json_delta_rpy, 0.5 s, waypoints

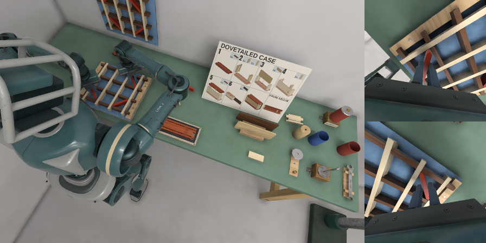R 451 -11 929, 1 1 -100, 71 -70 0, 16. L 303 132 936, 0 0 -100, 71 -71 0, 11. Base. Camera -64 -432 1783, 40 9 -91, 35 -94 6

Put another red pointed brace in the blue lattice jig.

{"right": {"position": {"x": 32.1, "y": -106.3, "z": 29.7}, "rotation": {"roll": 0.0, "pitch": -0.2, "yaw": 11.8}, "grip": 0.25}, "left": {"position": {"x": -0.1, "y": -0.2, "z": 0.1}, "grip": 0.00}}
